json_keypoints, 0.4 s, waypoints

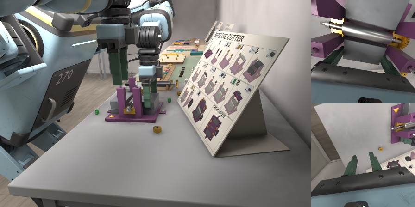R 369 -233 187, 0 0 -100, 1 100 0, 37. L 386 16 53, 0 0 -100, 1 100 0, 103. Base. Camera 551 -762 311, -18 93 -33, 98 17 -4
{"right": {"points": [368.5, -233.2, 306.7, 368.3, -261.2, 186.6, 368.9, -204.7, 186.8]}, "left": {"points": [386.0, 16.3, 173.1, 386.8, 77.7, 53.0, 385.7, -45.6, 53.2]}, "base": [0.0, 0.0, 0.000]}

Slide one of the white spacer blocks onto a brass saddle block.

{"right": {"points": [368.4, -233.4, 306.6, 368.2, -261.4, 186.5, 368.9, -204.8, 186.6]}, "left": {"points": [386.0, 16.4, 177.0, 386.4, 81.2, 56.9, 386.2, -48.8, 57.2]}}
